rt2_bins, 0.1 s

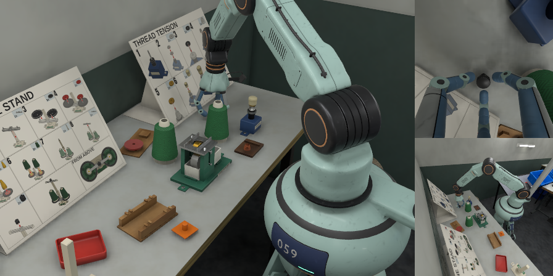R -261 -559 30, 0 -1 -100, 90 44 -1, 37, tips 0 -27 146, 22 13 145, -23 13 145. Base. Camera 806 410 808, -63 -58 -52, -69 72 3

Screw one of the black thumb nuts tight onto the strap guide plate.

0 128 128 127 128 128 128 211 128 130 128 125 126 127 131 127 127 128 128 128
